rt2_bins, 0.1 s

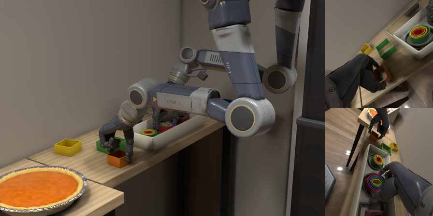R 420 -26 36, 0 -1 -100, 33 95 -1, 38, tips 15 10 124, 15 81 125, 7 45 63, -10 43 56, -22 41 51. L 389 243 28, 0 0 -100, -100 8 0, 30, tips 15 -16 124, 15 -77 125, 6 -43 74, -10 -40 66, -21 -39 59. Base. Camera -519 1290 611, 56 -77 -31, -81 -58 -1

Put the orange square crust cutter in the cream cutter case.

0 128 128 128 128 128 128 140 128 127 128 128 129 128 128 128 130 128 128 129 128 128 128 128 128 128 128 128 128 218 128 124 128 129 132 127 129 128 126 128 128 127 128 128 128 128 128 128
